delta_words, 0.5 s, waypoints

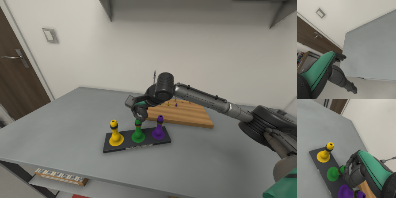R -29 305 329, -1 100 0, -64 -1 77, 0, tips 17 40 105, 20 50 106, 6 44 66, -10 41 59, -21 40 54. L -461 148 206, 0 100 0, 35 0 -94, 96, tips 15 12 123, 21 -106 124, 4 -106 125, -13 -107 122, -28 -104 102. Base. Head -20 23. Camera 435, 3 51 86, 100 -5 0

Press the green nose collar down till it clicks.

R right 1 down 20 tipnear 1 tipright 1 open 1t503516492i503486491m500501497r499502497l500502497 L away 2 tipaway 0 B500500500
